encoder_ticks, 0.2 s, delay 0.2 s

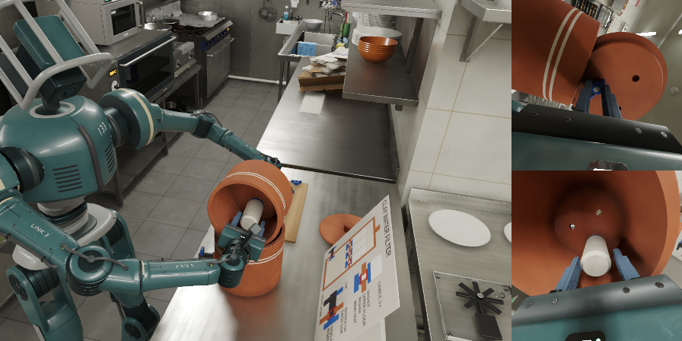R joints 67 -4 -83 45 -20 59 -85, 475 219 219, -31 95 -6, 92 29 -26, 59. L joints 8 69 -24 81 -11 74 -8, 433 338 211, 31 -95 5, 17 11 98, 19. Torso joints 489. Base. Camera 923 -566 919, -42 75 -51, 86 51 4
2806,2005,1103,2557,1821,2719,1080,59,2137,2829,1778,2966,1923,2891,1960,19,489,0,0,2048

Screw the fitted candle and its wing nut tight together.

2759,2002,1209,2572,1686,2725,535,59,2136,2828,1778,2967,1925,2891,1959,0,489,0,0,2048
